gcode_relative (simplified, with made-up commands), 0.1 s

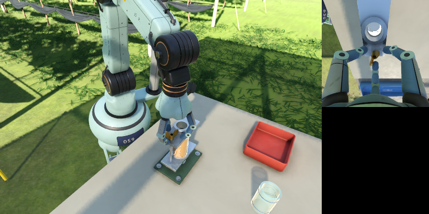R 376 22 184, 0 0 -100, 99 -12 0, 43, tips 0 -30 147, 26 14 147, -25 15 147. Camera 705 -198 581, -70 39 -60, 49 87 0

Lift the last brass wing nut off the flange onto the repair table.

G91 G1 X-0.3 Y-0.4 Z0.0 A0.0 B0.0 C0.7 S32.6
M100 (thumb) 0.0 3.0 0.0
M100 (index) -2.7 -1.1 -0.1
M100 (middle) 2.8 -1.7 -0.1
